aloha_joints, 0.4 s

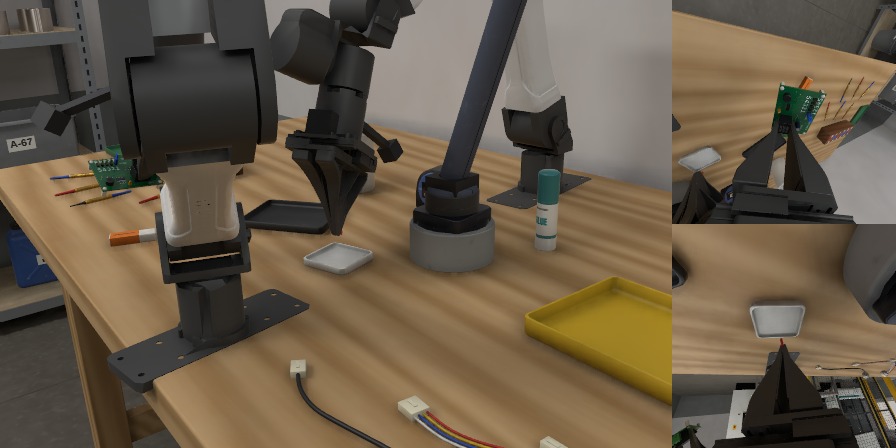R joints 84 16 104 34 78 -25, 86 105 50, -16 44 -88, -93 -37 -1, 0. L joints 28 -55 138 64 94 -73, 226 271 136, 50 -20 -84, 84 -13 53, 14. Camera -465 604 319, 70 -63 -34, -68 -73 -5
[0.497, -0.953, 2.408, 1.120, 1.637, -1.276, 0.19, 1.464, 0.285, 1.811, 0.598, 1.362, -0.437, 0.00]

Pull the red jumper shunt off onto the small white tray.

[0.497, -0.953, 2.408, 1.120, 1.637, -1.276, 0.06, 1.453, 0.322, 1.869, 0.515, 1.356, -0.449, 0.00]
